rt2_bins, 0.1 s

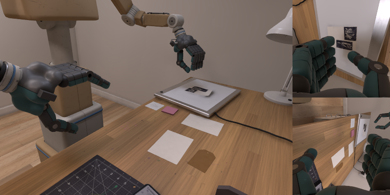R 437 -207 167, 7 81 -58, 6 58 81, 128, tips 0 -79 181, 43 75 184, 14 75 184, -14 75 184, -43 75 184. L 483 480 148, 51 -6 -86, -85 8 -51, 31, tips 0 31 180, 43 -26 183, 14 -26 183, -14 -26 183, -43 -26 183. Camera 860 -484 405, -53 74 -41, 81 59 3

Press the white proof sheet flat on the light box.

0 128 128 128 128 128 128 44 128 128 128 128 128 128 128 128 128 128 128 128 128 128 128 137 127 123 129 141 129 211 128 125 127 128 128 128 128 128 128 128 128 128 128 128 128
